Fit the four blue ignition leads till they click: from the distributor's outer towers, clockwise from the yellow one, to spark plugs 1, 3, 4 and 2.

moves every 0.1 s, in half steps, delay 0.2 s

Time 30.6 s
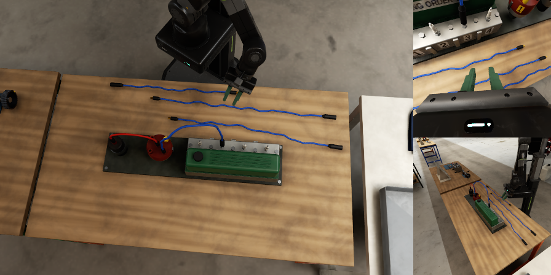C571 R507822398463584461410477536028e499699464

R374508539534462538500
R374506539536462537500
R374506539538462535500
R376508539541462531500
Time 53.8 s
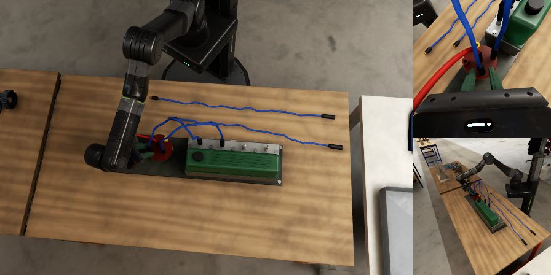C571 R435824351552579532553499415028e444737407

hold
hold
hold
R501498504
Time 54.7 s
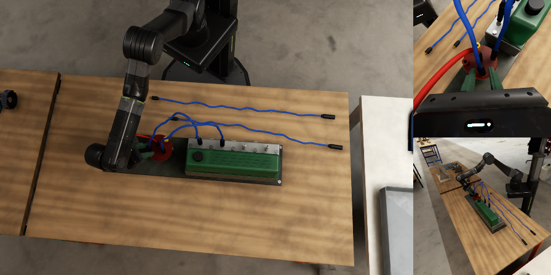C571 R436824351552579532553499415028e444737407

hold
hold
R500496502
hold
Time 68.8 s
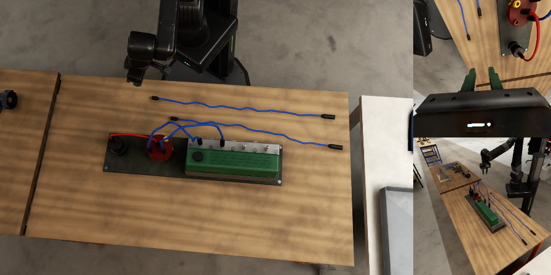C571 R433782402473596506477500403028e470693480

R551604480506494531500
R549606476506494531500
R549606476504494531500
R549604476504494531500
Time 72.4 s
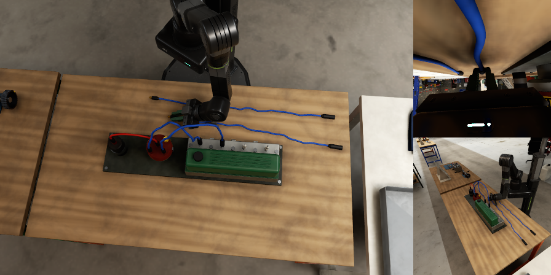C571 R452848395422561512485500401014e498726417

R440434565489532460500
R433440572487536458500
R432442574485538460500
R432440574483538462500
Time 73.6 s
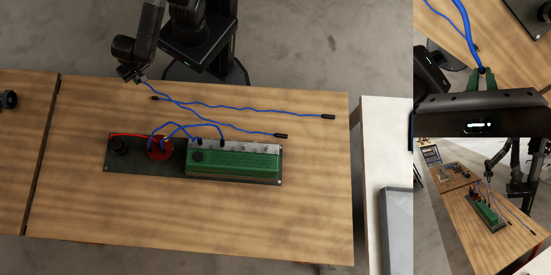C571 R425816413503600495419500441014e463694471

R529492393457540477500
R527494395456538480500
R525498396460532485500
R524504402467524490500
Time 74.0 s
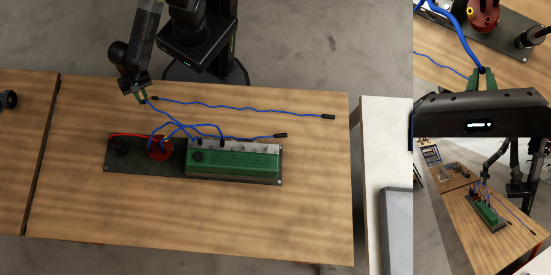C571 R430815393513593467407500463014e461695468

R521510414479514493500
R519514426486506496500
R515518439492502499500
R512520453494500499500
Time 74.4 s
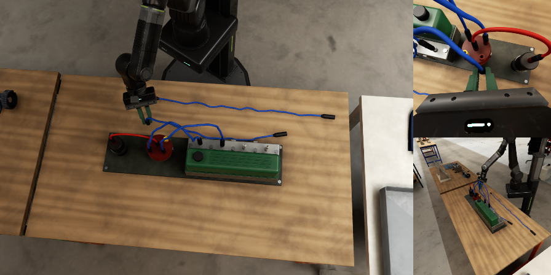C571 R434816373512584447402500478014e460697460

R507512475
R503504492
hold
hold
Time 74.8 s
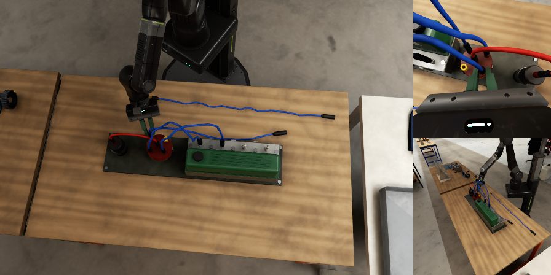C571 R436820364512582444402500478014e459700451

R502502500
R502506500
R500508500
R500512502
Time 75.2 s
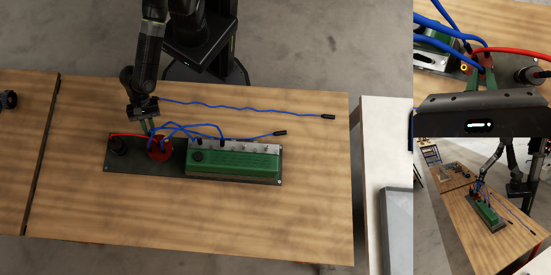C571 R437820364512582444402500478014e459700451

R500514502
R500516502
R500520502
R500522502
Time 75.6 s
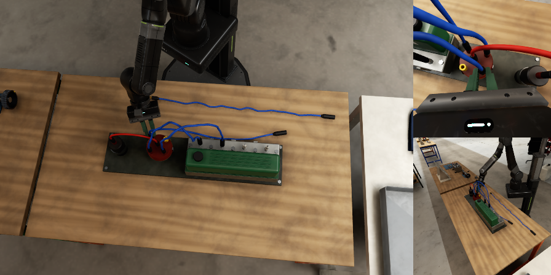C571 R436822364512582443402500478014e458701449

R500520502502500500500
hold
hold
R502502502
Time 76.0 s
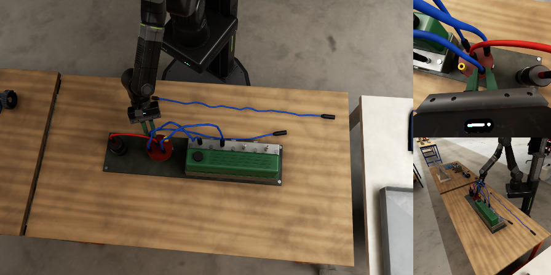C571 R436824364512581443402500478014e457702447

R502496502
R502494502
hold
hold
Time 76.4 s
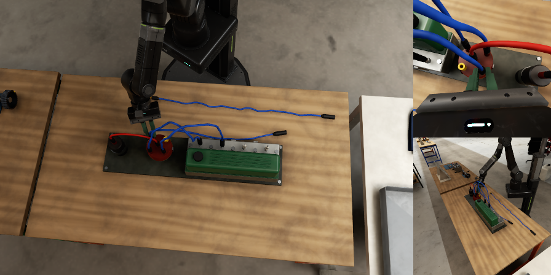C571 R436824364512582444402500478014e458702447

R500494502500500500514
hold
hold
hold
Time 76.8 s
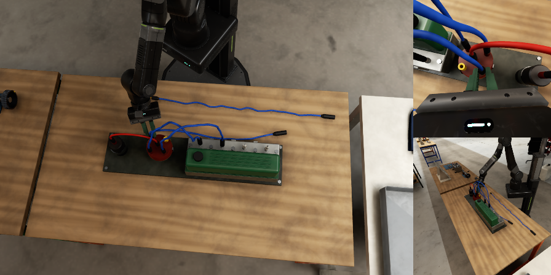C571 R436824364512582444402500478014e458702447

hold
hold
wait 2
R494486534
R486474565502500500500
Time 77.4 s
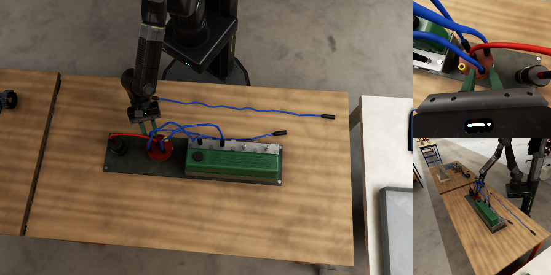C571 R436824364512582444402500478028e458702448

R480468596508500503500
R478476612512500503500
R481480623516502500500
R494484616519506496500
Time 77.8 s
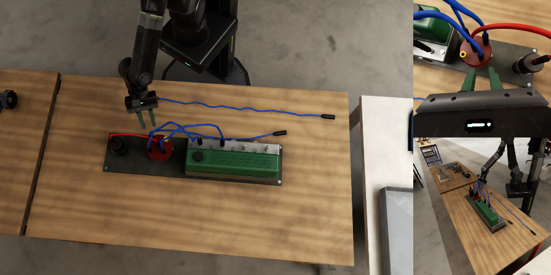C571 R434820376512583446402500478028e459698458

R541494578518518482500
R591506531518532468500
R620514495517538462500
R625514479513538461500
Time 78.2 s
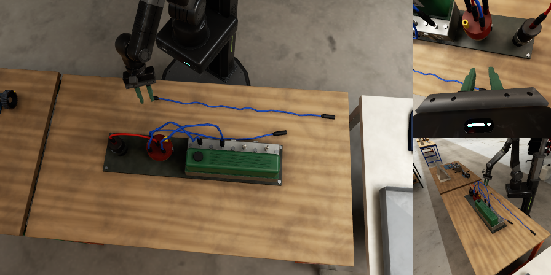C571 R435816398513588455401507485028e463694473

R626514475515538462500
R626512475517538460500
R626512473519538460500
R626512473521538460500
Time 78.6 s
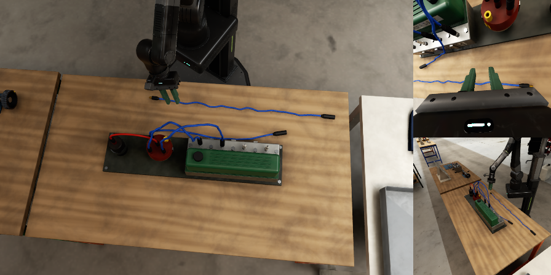C571 R460820395525588460407534515028e468694472

R626512475525536461500
R626514477527536463500
R626512475530536465500
R626512475532536466500
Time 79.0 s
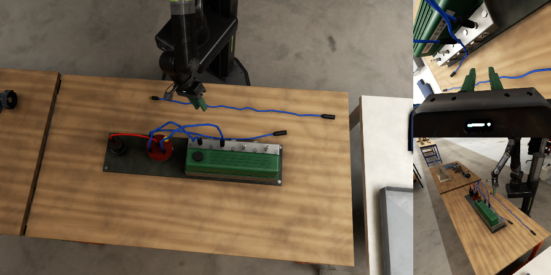C571 R487822390539585464428552545028e473695464

R626512475536536466500
R626512477538536468500
R624512477540534471500
R624512477542534473500
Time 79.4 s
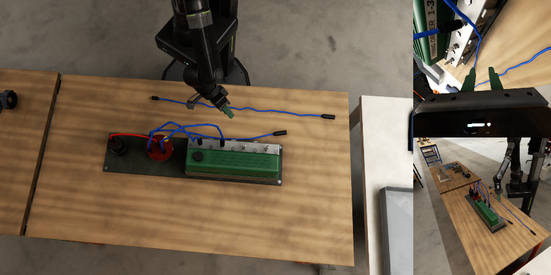C571 R514825385550582473457551574028e481699453

R624512477543534475500
R622516479545532477500
R607534481540526473500
R587554484530520467500
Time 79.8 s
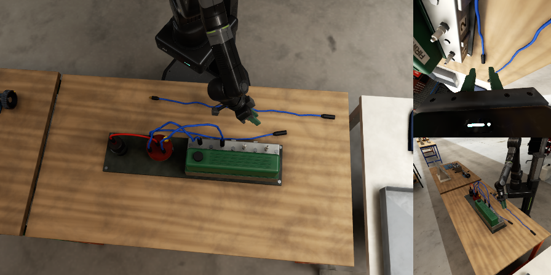C571 R543829379561578485490527596028e495707440

R552562490516512470500
R521558494503506476500
R502534498500502486500
R498512500
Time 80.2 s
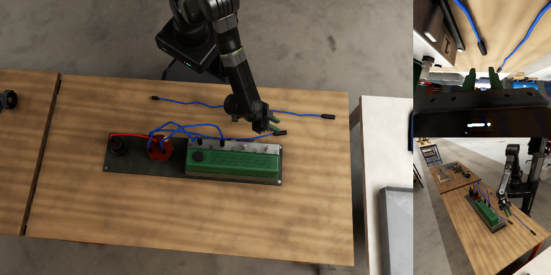C571 R559840376574567490505509599028e500719425

hold
R500500502
hold
hold
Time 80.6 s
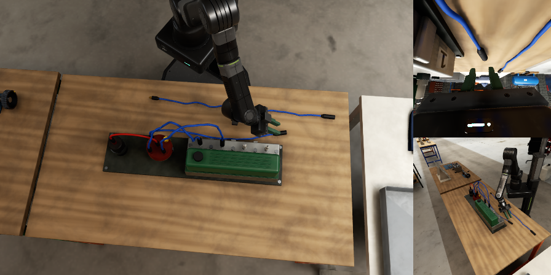C571 R559843376576564490506509599028e500721423

R506516503500498498500
R514534504500496498500
R516538502
R514532502
R510528503
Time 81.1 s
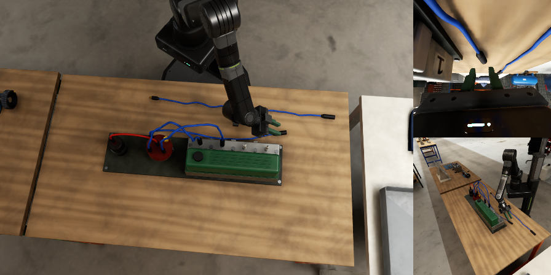C571 R560847376577563491505508600028e502724420

R510526501
R506516501
hold
hold
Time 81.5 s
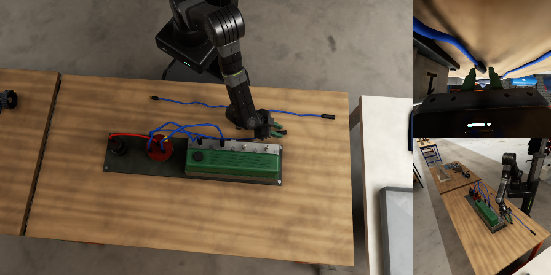C571 R563853376577563491504508600028e505729416

hold
hold
hold
R498498500
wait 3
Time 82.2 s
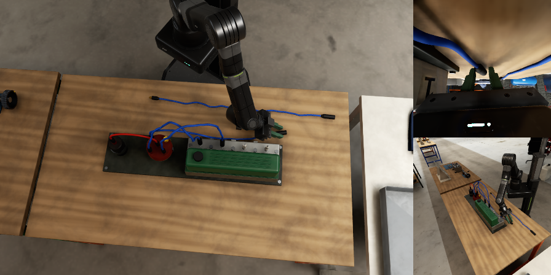C571 R563854376577563491505508600028e505730416

R500498502498500500472
hold
R500498502500500500500
hold
hold
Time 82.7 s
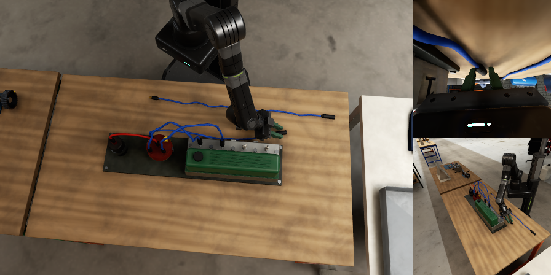C571 R563854376577563491505509599028e505730416

hold
hold
hold
R496468503501498508500
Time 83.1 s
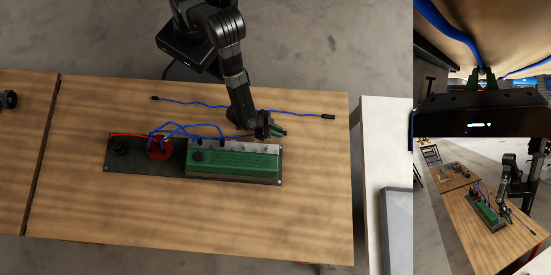C571 R563854376577563491505509600016e505730416

R489438507502492516500
R476428515501484524500
R461438521500476532500
R446448528497470540500
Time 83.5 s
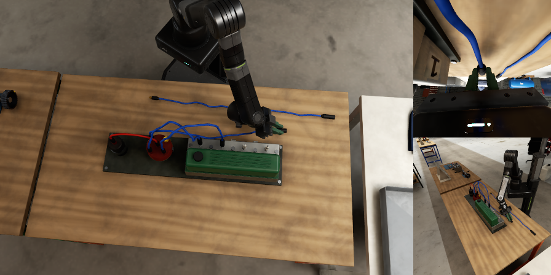C571 R562846377572569495500508600016e504724421

R438454531495466544500
R434458532492464545500
R430458530490462547500
R430456530486462545500
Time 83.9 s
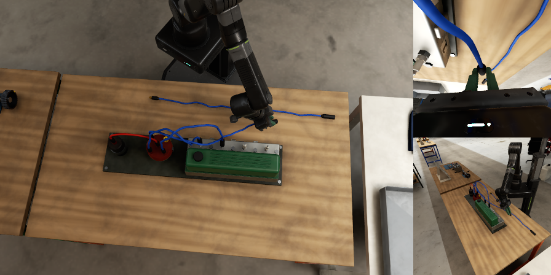C571 R550835383550586506475507597016e503713435

R428454527482462544500
R428454527480464544500
R431452524479464544500
R440456513475466541500
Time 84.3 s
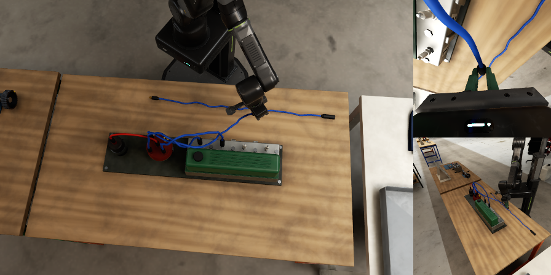C571 R536826388518598505448505585016e500706447

R454462498471468541500
R481472473467472538500
R508482451465476536500
R526490437461480536500
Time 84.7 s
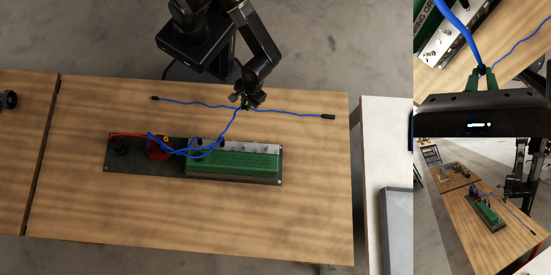C571 R525817389489599487428501570016e498700459

R533492429460482531500
R523498424463484526500
R504504422469488520500
R483510427478492513500
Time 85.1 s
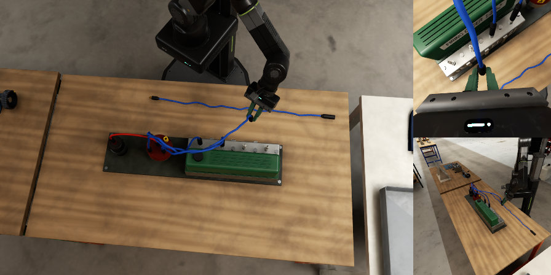C571 R530815375470586459419499559016e506704456

R469514438487496506500
R466518451494500503500
R470518462496500501500
R482512480
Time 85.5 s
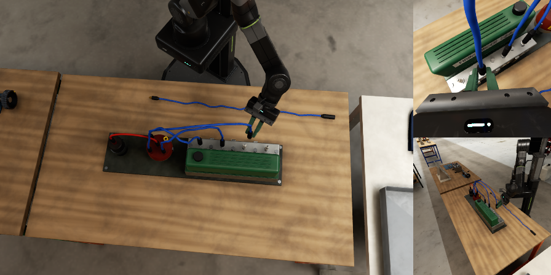C571 R526818360464576446416500555016e511710446

hold
R498498502
hold
hold
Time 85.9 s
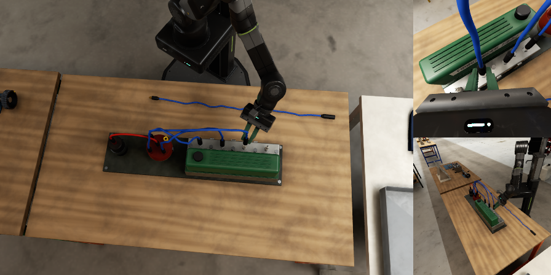C571 R524820357464576445416500555016e511711443

hold
hold
hold
R496506500500502502500
R496512498
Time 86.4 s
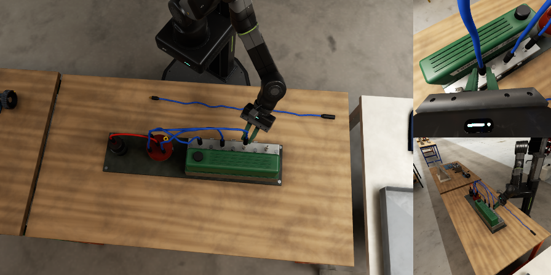C571 R524820357464576445416500555016e510711443

R498516498498500502500
R498516500
R498518502500500500500
R498520502
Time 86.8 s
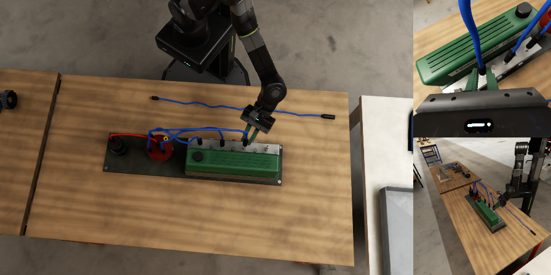C571 R524823356463575445417499555016e512713442

R498522502
R498524502
R498534500
R496534500
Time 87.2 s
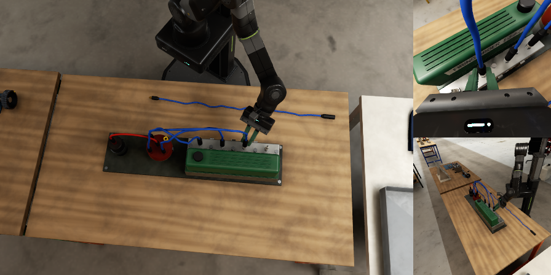C571 R524826357463574445417500555016e513714440

R496522500
hold
hold
R496502500
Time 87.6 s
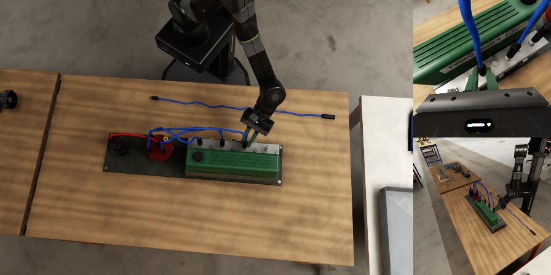C571 R524830357463574444417499555016e515716438

R496494500
hold
hold
R498494500498500500512
hold
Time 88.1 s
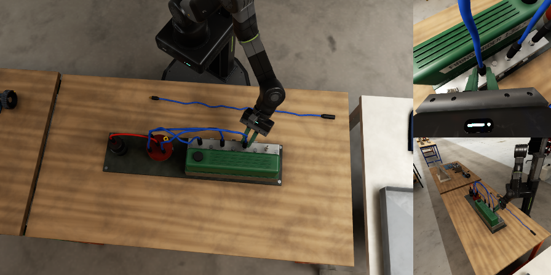C571 R524830357463575446417499555016e514716438

hold
hold
hold
hold
hold
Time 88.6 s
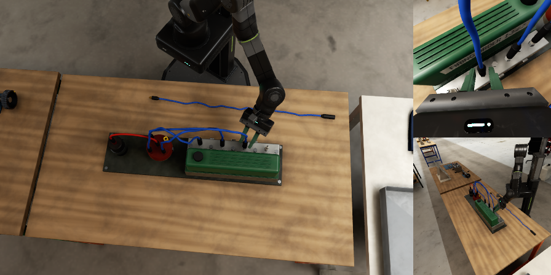C571 R524829356463575445417500555028e514716438

R498498502
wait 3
R515488524
R532476552502500500500
R549472577506500497500
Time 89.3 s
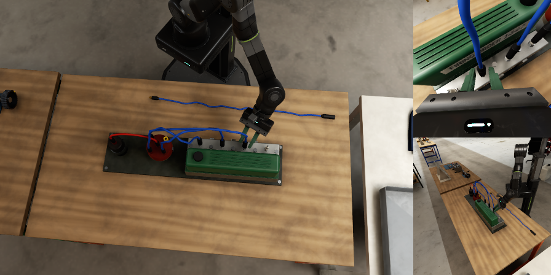C571 R524829357463575445417500555028e514716438

R558478590509500493500
R560482598511500493500
R552484601515498496500
R517488595523488507500
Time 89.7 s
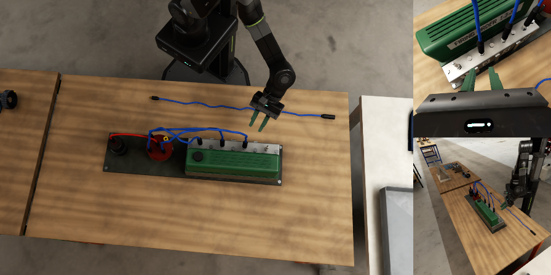C571 R535824373466578448416500555028e516711449

R472494583532476520500
R424504559534466532500
R394508539535462541500
R380510530537460541500
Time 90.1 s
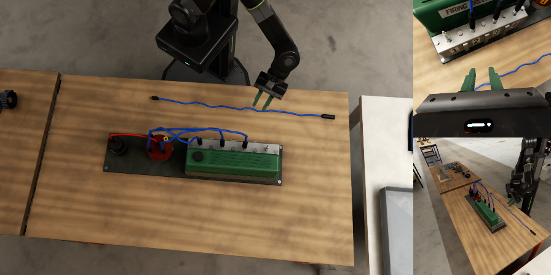C571 R536822392464584458411483543028e515706460

R380510528540458539500
R382510528542458537500
R384510528544458536500
R384510528546458534500
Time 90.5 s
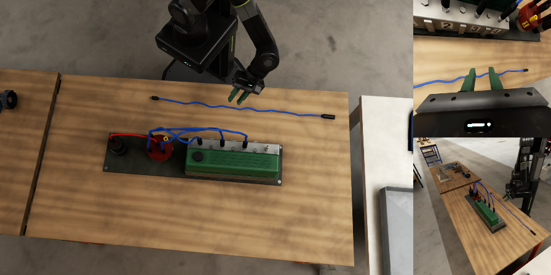C571 R511824399451581468413450505028e508703460

R386510528549460530500
R386510528551460526500
R388508529553460525500
R388508529556460521500
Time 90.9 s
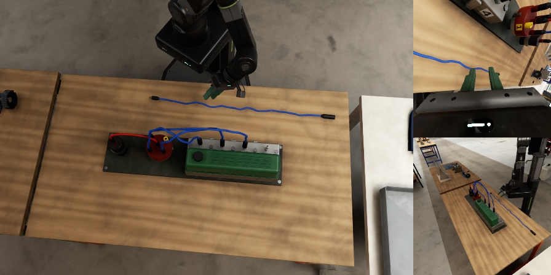C571 R487827405441578479432438461028e502702458

R390510529556462519500
R388510529557462515500
R390510529559462511500
R390508529560464507500
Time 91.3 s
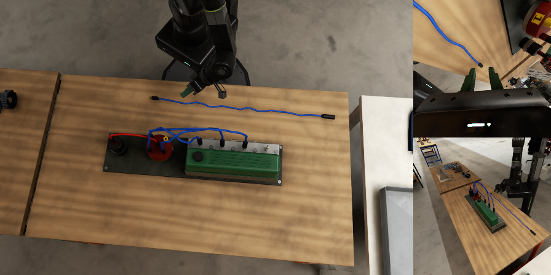C571 R463829411434575493458455421028e495702452

R396512528557468509500
R417536522546478518500
R442558515531486526500
R469562506517492526500
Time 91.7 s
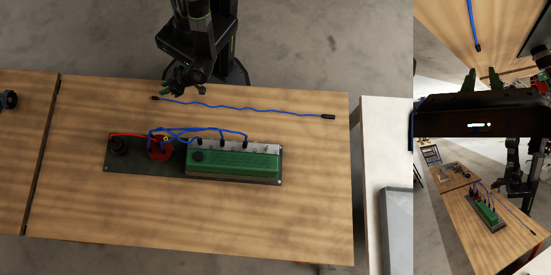C571 R441831417429570507482491402028e485703444

R490552503506496519500
R498530502501500510500
hold
hold
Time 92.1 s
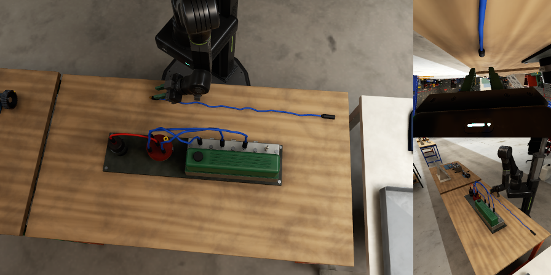C571 R435844418418556511487501401028e488721419

hold
R494516501500502500500
R488532503500506500500
R484536502
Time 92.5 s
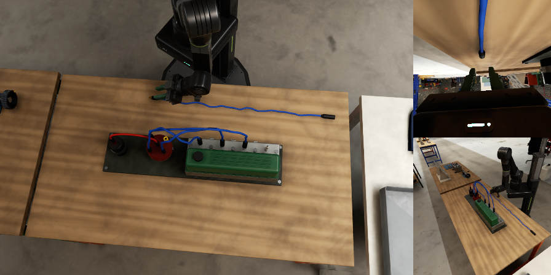C571 R435844418418556511487500401028e488721419

R485532504
R487528504
R490524503
R494516503
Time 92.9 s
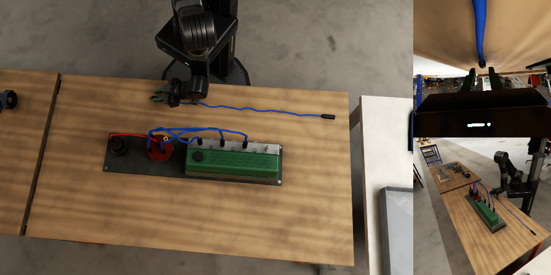C571 R432852418418556513484500401028e485728412

hold
hold
hold
R498498502500500500472
hold
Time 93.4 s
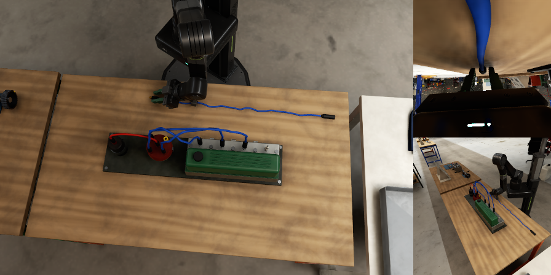C571 R431854418418556513484500401028e484731408

hold
R500500500
hold
hold
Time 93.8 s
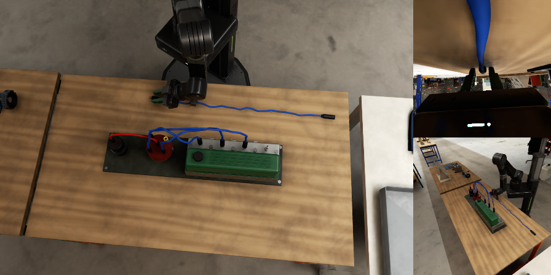C571 R431854418418556513484501401020e484731408

R500500502
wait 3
R502470502497502492500
R502442502496504483500
R504432502495514475500
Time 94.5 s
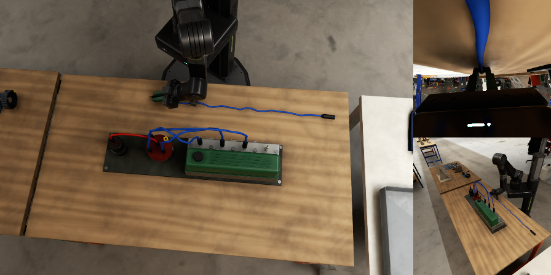C571 R431854418419556514484501401014e484731408

R508438501492522467500
R514448498489530460500
R515456496487534458500
R517460492483536460500
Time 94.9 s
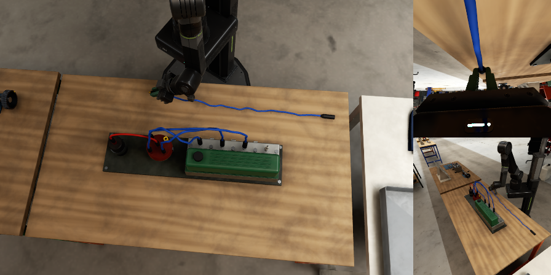C571 R433840418434573519473500404014e479712428

R517460492481536459500
R517460490477538461500
R516458488475538461500
R516456488472538462500
